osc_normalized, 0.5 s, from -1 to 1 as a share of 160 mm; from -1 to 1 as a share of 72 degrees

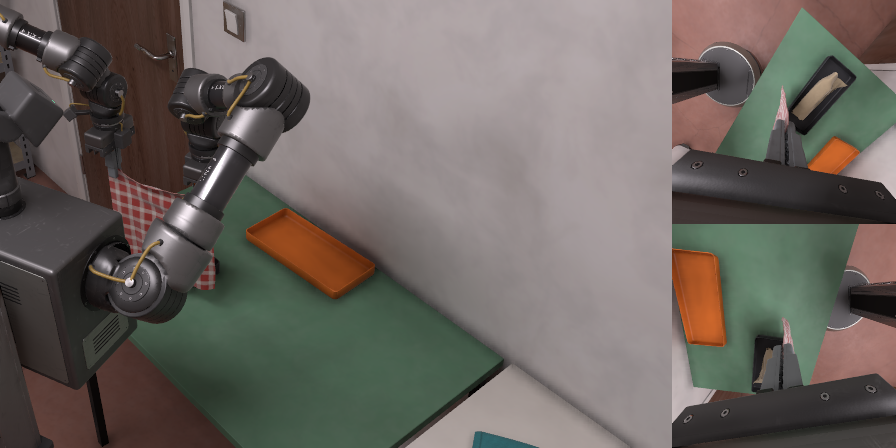R 464 -122 1109, 1 0 -100, -100 0 -1, 2. L 465 122 1109, 0 0 -100, 100 0 0, 2. Base. Camera -746 -929 2182, 73 31 -61, 42 -90 5

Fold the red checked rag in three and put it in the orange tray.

[-0.002, -0.004, -0.002, 0.000, 0.000, 0.000, 1.00, -0.001, -0.004, 0.001, 0.000, 0.000, 0.000, 1.00, 0.651, -0.060, -0.148]
